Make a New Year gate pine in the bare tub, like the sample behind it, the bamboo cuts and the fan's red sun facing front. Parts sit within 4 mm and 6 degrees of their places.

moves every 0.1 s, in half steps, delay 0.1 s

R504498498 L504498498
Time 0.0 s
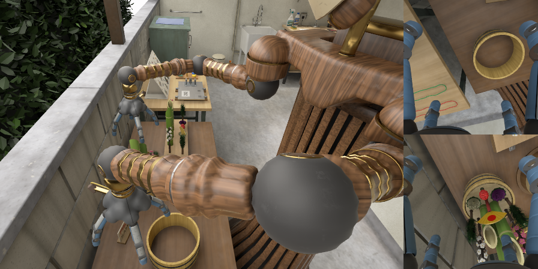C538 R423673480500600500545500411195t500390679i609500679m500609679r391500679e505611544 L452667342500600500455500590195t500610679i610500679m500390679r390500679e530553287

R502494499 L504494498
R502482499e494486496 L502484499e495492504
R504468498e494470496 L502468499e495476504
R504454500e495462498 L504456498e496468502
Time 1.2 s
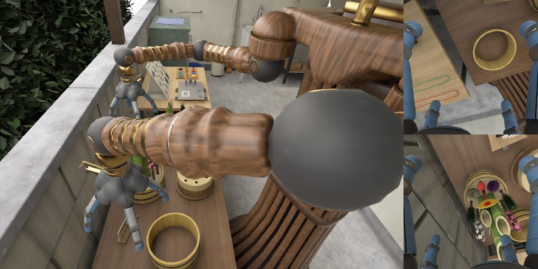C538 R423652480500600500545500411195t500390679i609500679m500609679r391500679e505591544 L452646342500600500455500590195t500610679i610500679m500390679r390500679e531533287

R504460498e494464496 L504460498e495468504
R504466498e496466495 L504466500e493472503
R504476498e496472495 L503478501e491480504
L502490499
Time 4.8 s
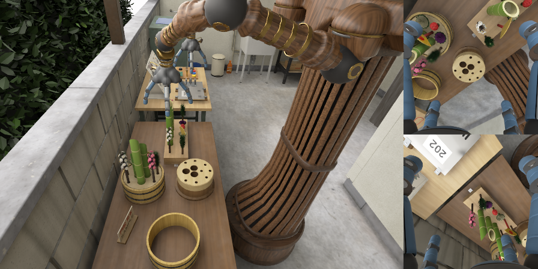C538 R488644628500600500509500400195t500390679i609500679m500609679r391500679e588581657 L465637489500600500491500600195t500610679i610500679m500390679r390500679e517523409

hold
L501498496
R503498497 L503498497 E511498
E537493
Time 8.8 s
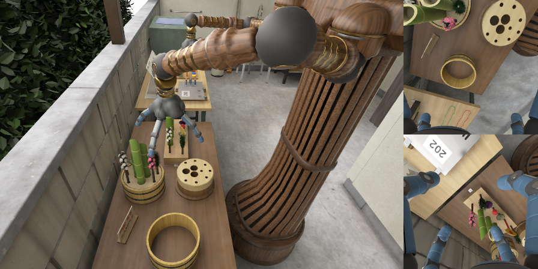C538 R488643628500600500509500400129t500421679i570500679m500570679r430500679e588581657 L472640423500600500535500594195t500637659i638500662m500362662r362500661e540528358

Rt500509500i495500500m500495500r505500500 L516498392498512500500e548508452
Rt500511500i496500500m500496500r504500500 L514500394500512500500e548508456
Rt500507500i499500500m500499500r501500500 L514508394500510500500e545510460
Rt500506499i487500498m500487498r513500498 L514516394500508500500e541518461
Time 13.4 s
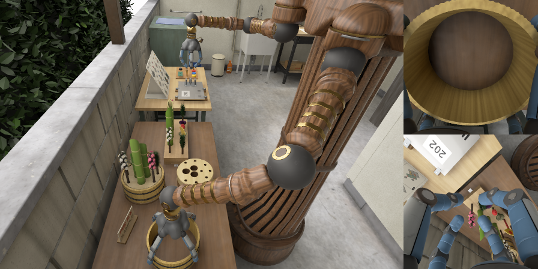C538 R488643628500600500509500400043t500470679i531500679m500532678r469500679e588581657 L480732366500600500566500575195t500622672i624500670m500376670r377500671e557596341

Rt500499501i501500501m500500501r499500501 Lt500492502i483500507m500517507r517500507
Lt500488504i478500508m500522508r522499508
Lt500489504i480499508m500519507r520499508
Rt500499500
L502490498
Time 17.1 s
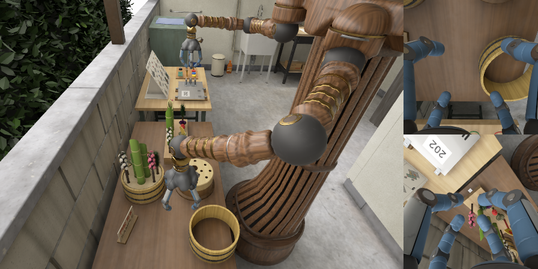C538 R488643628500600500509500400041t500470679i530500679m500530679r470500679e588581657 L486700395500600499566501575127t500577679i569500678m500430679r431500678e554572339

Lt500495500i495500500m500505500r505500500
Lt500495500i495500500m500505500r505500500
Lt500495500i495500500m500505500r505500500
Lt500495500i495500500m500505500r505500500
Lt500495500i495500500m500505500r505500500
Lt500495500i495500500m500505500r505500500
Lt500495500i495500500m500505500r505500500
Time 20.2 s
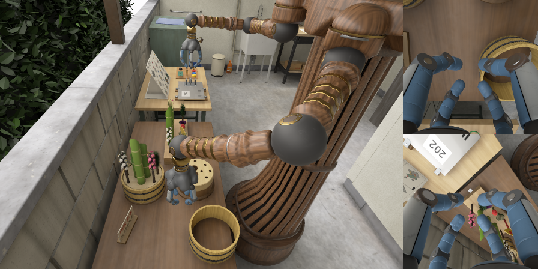C538 R488643628500600500509500400041t500470679i530500679m500530679r470500679e588581657 L486700395500600499566501575039t500531679i532500679m500472679r468500679e554572339

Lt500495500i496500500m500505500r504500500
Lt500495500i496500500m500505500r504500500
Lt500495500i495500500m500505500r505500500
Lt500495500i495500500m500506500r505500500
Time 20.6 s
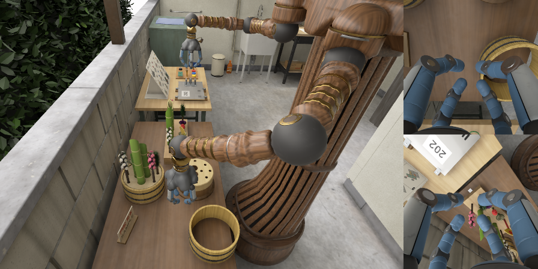C538 R488643628500600500509500400041t500470679i530500679m500530679r470500679e588581657 L486700395500600499566501575028t500525679i528500679m500477679r472500679e554572339

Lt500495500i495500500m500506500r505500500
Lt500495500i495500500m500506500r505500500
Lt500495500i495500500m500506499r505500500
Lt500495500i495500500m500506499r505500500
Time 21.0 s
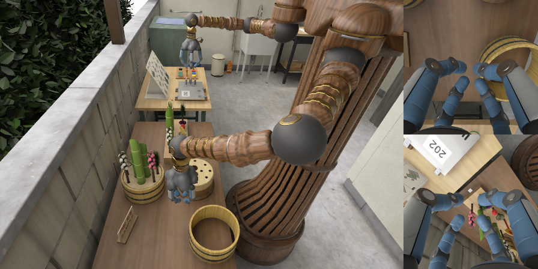C538 R488643628500600500509500400041t500470679i530500679m500530679r470500679e588581657 L486700395500600499566501575015t500519679i522500679m500483679r477500679e554572339

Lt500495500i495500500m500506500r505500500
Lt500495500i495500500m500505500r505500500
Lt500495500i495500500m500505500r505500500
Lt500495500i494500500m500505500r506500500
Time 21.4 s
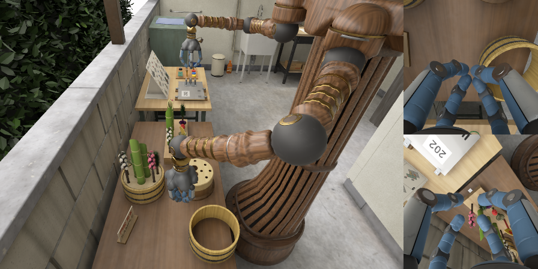C538 R488643628500600500509500400041t500470679i530500679m500530679r470500679e588581657 L486700395500600499566501575003t500513679i517500679m500490679r483500679e554572339

Lt500495500i494500500r506500500
Lt500504499i501500499m500490501r499500499
Lt500511500i510500501m500493497r490500501
Lt500516500i512500499m500482499r488500499
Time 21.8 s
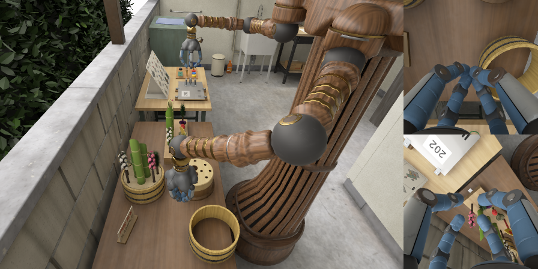C538 R488643628500600500509500400041t500470679i530500679m500530679r470500679e588581657 L486700395500600499566501575000t500510680i515500681m500490681r485500681e554572339

Lt500517500i517500499m500481499r483500499
Lt500523502i517500499m500477502r483500499
Lt500523501i519500499m500480500r481500499
Lt500513499i518500500m500479500r482500500
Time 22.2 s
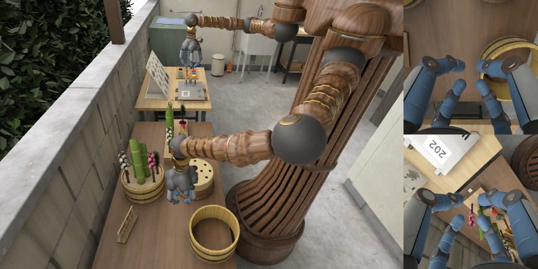C538 R488643628500600500509500400041t500470679i530500679m500530679r470500679e588581657 L486700395500600499566501575040t500530680i530500679m500471679r470500679e554572339

Lt500512498i520500500m500481499r480500500
Lt500514498i520500500m500479500r480500500
Lt500517500i521500500m500480500r479500500
Lt500520500i520500500m500480500r480500500
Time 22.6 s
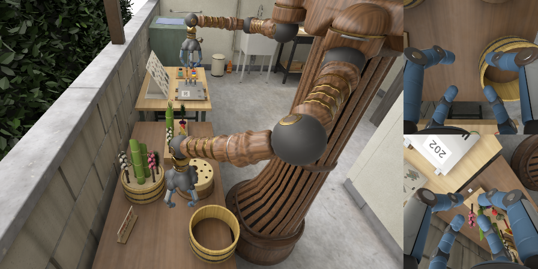C538 R488643628500600500509500400041t500470679i530500679m500530679r470500679e588581657 L486700395500600499566501575083t500550679i552500679m500448679r448500679e554572339

Lt500522500i520500500m500481500r480500500
Lt500522500i519500500m500481500r481500500
Lt500519500i519500500m500481500r481500500
Lt500515500i519500500m500481500r481500500
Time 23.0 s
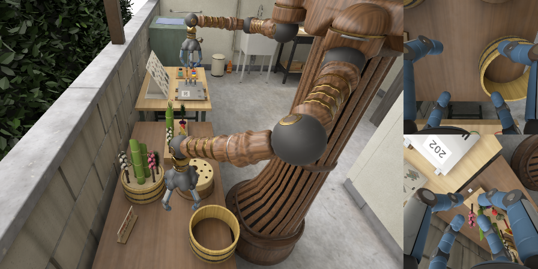C538 R488643628500600500509500400041t500470679i530500679m500530679r470500679e588581657 L486700395500600499566501575132t500576679i576500679m500424679r424500679e554572339

Lt500517500i518500500m500482500r482500500
Lt500517500i514500500m500486500r486500500
Lt500518499i514500499m500487499r486500499
Lt500519495i519500495m500480495r481500495
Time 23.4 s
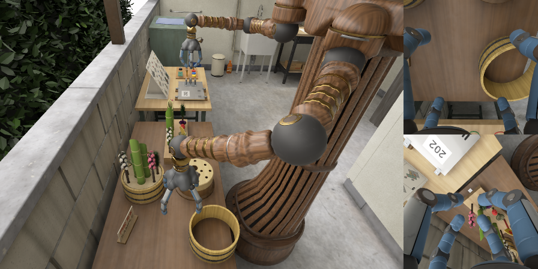C538 R488643628500600500509500400041t500470679i530500679m500530679r470500679e588581657 L486700395500600499566501575176t500598679i598500679m500402679r402500679e554572339

Lt500519493i521500492m500478492r479500492
Lt500516490i522500488m500477488r478500488
Lt500517488i521500488m500479488r479500488
Lt500516487i518500489m500482489r482500489
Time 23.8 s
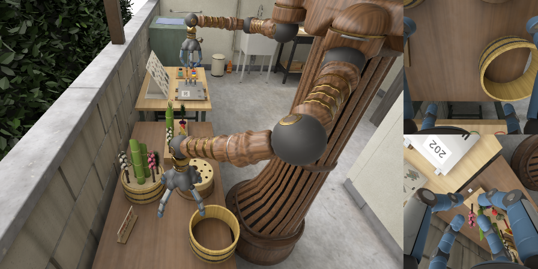C538 R488643628500600500509500400041t500470679i530500679m500530679r470500679e588581657 L486700395500600499566501575195t500621673i620500673m500380673r380500672e554572339

Lt500512490
hold
hold
L522506491
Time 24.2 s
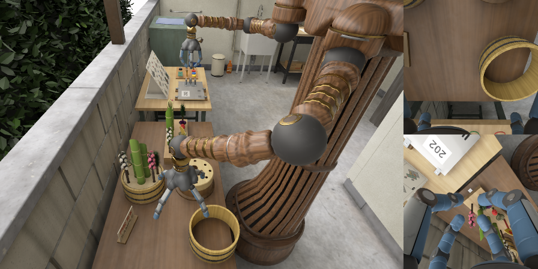C538 R488643628500600500509500400041t500470679i530500679m500530679r470500679e588581657 L486700395500600499566501575195t500636660i637500662m500362662r363500662e554572339

L545516480
L565526466e543506471
L579532459e551506468
L586534457e555508468
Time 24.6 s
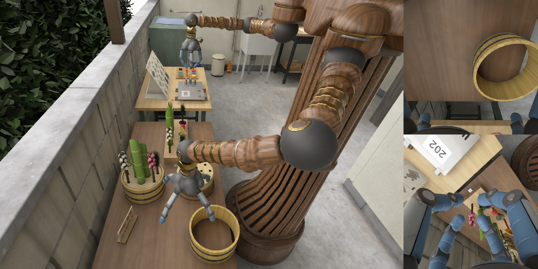C538 R488643628500600500509500400041t500470679i530500679m500530679r470500679e589581657 L495703391500600499566501575195t500637659i637500662m500362662r363500662e560573335

L585538459502500500500e565518466
L583542461e581546467
L579546463e581554473
L563540470e557538484
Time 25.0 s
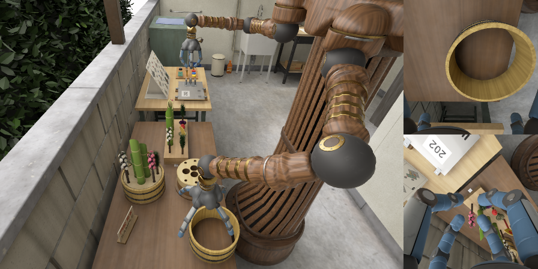C538 R488643628500600500509500400041t500470679i530500679m500530679r470500679e588581657 L513712382499600500566500575195t500637659i637500662m500362662r363500662e576578327

L543532477e542534491
L522518489e524524497
Le506510500
hold
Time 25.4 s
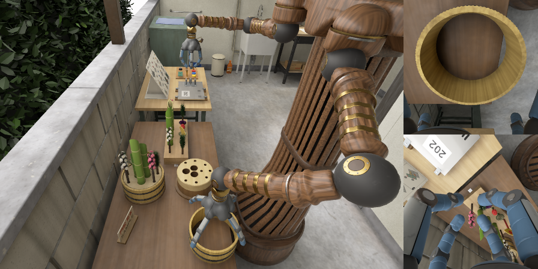C538 R489643627500600500509500400041t500470679i530500679m500530679r470500679e588581657 L523719377499600500566500575195t500637659i637500662m500362662r363500662e587585324

hold
hold
hold
L504498498
hold
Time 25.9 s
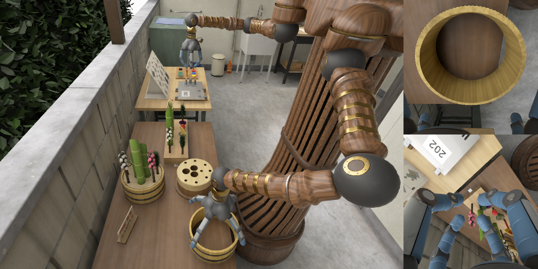C538 R488643628500600500509500400041t500470679i530500679m500530679r470500679e588581657 L523719377500600500566500575195t500637659i637500662m500362662r363500662e587585324

L502500498
hold
hold
hold
L502514498t500494505i494500503m500506503r506500503
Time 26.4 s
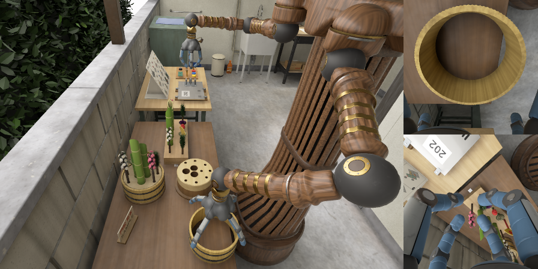C538 R488643628500600500509500400041t500470679i530500679m500530679r470500679e588581657 L523719377500600500566500575195t500637659i637500662m500362662r363500662e587585324

L502532498
L502542500i494500503r506500503e506548510
L502544502t500498503i495500503m500505503r505500503e520560511
L502540500t500499502i495500503m500505502r505500503e514552512
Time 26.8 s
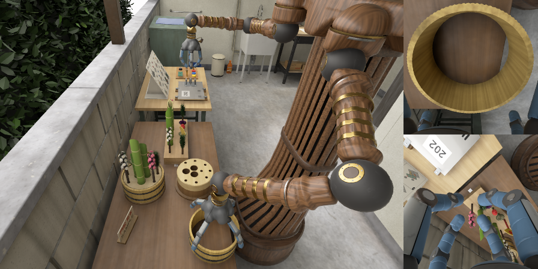C538 R488643628500600500509500400041t500470679i530500679m500530679r470500679e588581657 L523726377500600500566500575195t500631664i632500665m500367665r368500665e588591325

L500534498t500497503
L500520500t500494504i496500502m500503502r504500502
Lt500494504i494500504m500505504r506500504
L502498500t500495504m500505504
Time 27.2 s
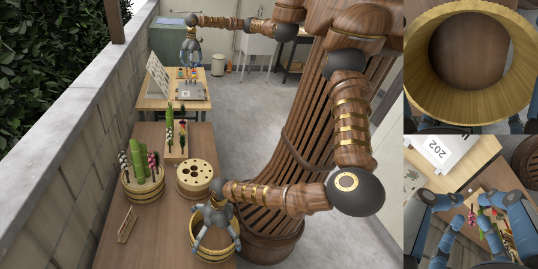C538 R488643628500600500509500400041t500470679i530500679m500530679r470500679e588581657 L523733377500600500566500575195t500627668i627500668m500372667r373500668e590599327

Lt500497502i496500503m500506504r504500503
Lt500496503i496500503m500506504r504500503
Li496500503m500501500r499500499
Lt500497503i501500500m500499500r499500499
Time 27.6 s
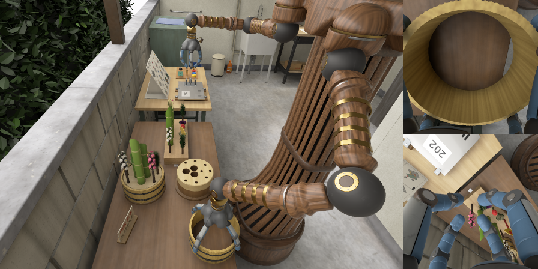C538 R488643628500600500509500400041t500470679i530500679m500530679r470500679e588581657 L523732377500600500566500575195t500622671i622500671m500377671r377500671e590599327

Lt500496502i501500499m500499499
Lt500500499i498500501m500501500
Lt500497501i490500505m500509504r507500504
Lt500493502i483500507m500517507r515500506
Lt500488505i479500508m500520508r520500508
hold
L502494500m500516506r517499507
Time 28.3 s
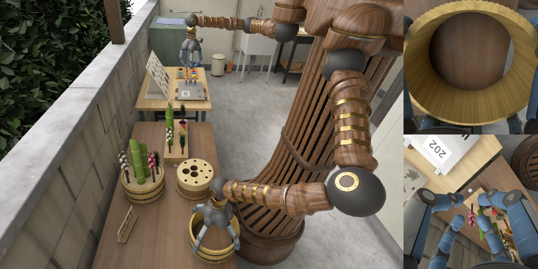C538 R488643628500600500509500400041t500470679i530500679m500530679r470500679e588581657 L523732377499600500566500575195t500618673i619500673m500380672r379500671e590599327

L502486498
L502478498
L502474500
L502472500
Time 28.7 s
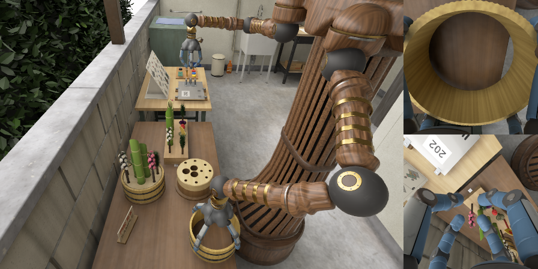C538 R488643628500600500509500400041t500470679i530500679m500530679r470500679e588581657 L523730377500600500566500575195t500618673i618500673m500381672r380500671e591597326

L502474500
hold
L502496498
hold
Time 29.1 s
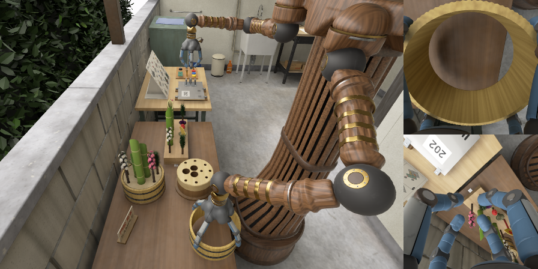C538 R488643628500600500509500400041t500470679i530500679m500530679r470500679e588581657 L523725377499600500566500575195t500618673i618500673m500381672r380500671e591594325

L502498500
L502494500
L502472500e492478496
L502448502e496462490
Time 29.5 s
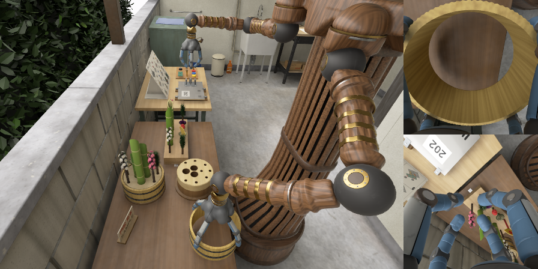C538 R488643628500600500509500400041t500470679i530500679m500530679r470500679e588581657 L523725377500600500566500575195t500618673i618500673m500381672r380500671e591594325

L498428512e494456490
L493418530e486456494
L486428556e464470505
L479444581e443490516
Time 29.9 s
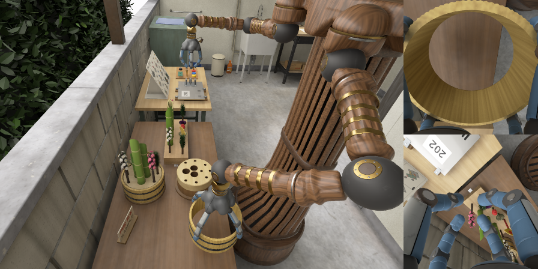C538 R488643627500600500509500400041t500470679i530500679m500530679r470500679e588581657 L522710380499600500566501575195t500618673i618500673m500381672r380500671e591585322

L473462597r516501507e429512528
L473476601e423522535
L472486603e421528541
L472492603e418530547
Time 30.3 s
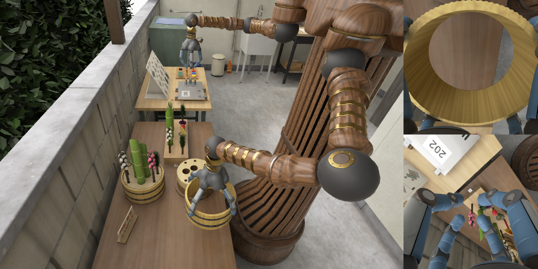C538 R488643628500600500509500400041t500470679i530500679m500530679r470500679e588581657 L517701398500600500566500575195t500618673i618500673m500381672r379501671e577585328

L475496601e418532555
L472496601e422532559
L472498603e424532563
L472500603e423532571
